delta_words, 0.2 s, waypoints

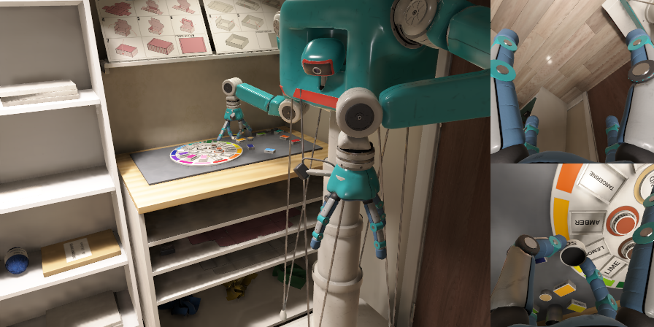R -61 466 1587, 0 100 0, -69 0 73, 24, tips 0 -17 123, 91 0 113, 0 20 123, -91 0 113. L 171 352 581, 0 100 0, -44 0 90, 126, tips 0 73 123, 73 0 123, 0 -73 123, -73 0 123. Base. Camera 550, -1 35 94, 100 4 0

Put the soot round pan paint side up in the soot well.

R left 117 down 12 away 31 close 14t500503499i501500498m500497499r500500500 L right 0 B499500500
